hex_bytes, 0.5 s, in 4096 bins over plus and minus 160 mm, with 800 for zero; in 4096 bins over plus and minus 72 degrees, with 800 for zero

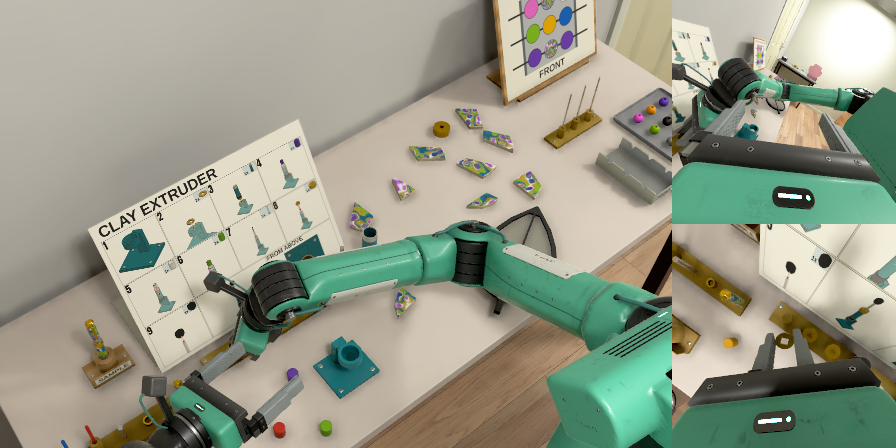R -176 1190 699, -43 90 6, 13 -1 99, 27. L -100 965 531, 67 7 74, 72 -32 -62, 110. Base. Camera 2044, 0 78 63, 100 0 0

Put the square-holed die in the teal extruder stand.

6F37F060B8C4745617CD7801801804800800800000800800800
